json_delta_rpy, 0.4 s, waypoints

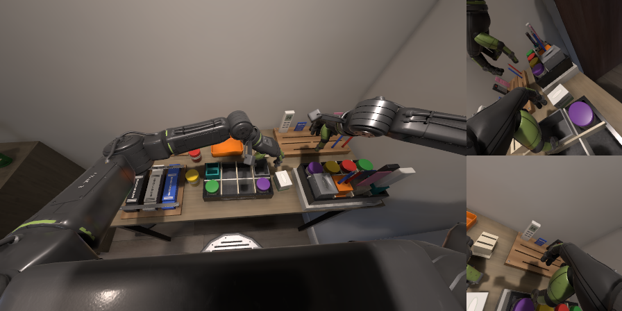R 427 -319 201, 0 0 -100, 97 -25 0, 57, tips 15 11 125, 24 83 126, 6 83 126, -10 40 66, -22 39 59. L 395 -147 110, 0 0 -100, -1 100 0, 66, tips 15 -6 124, 24 -87 125, 6 -87 125, -10 -41 60, -22 -40 55. Base. Head -3 56. Camera 94 -6 620, 56 -3 -83, -6 -100 0

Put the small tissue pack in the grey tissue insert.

{"right": {"position": {"x": -0.1, "y": -0.8, "z": -0.2}, "thumb": {"thumb_x": 0.2, "thumb_y": 0.1, "thumb_z": 0.0}, "index": {"index_x": 0.0, "index_y": 0.6, "index_z": 0.0}, "ring": {"ring_x": -0.1, "ring_y": 0.0, "ring_z": -0.2}, "little": {"little_x": 0.8, "little_y": 0.7, "little_z": 0.2}}, "left": {"position": {"x": -37.2, "y": -77.9, "z": -8.9}, "rotation": {"roll": 0.6, "pitch": -0.3, "yaw": 7.9}, "grip": 0.68, "thumb": {"thumb_x": -0.6, "thumb_y": -0.8, "thumb_z": 0.0}, "index": {"index_x": 0.1, "index_y": -0.7, "index_z": 0.0}, "middle": {"middle_x": 0.1, "middle_y": -0.7, "middle_z": 0.0}, "ring": {"ring_x": 0.0, "ring_y": 0.4, "ring_z": 4.2}, "little": {"little_x": 1.1, "little_y": 1.2, "little_z": 4.0}}, "head": {"pan": 0.0, "tilt": -0.1}}
